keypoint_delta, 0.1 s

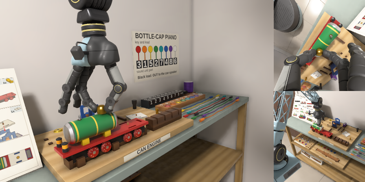R -103 123 479, 0 100 0, -96 0 27, 19, tips 0 -22 175, 30 99 175, 0 20 177, -30 95 176. Camera 280, -1 19 98, 100 6 0

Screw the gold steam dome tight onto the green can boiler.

R500501500481500494519500505t500525489i500500500m500461480r500501500
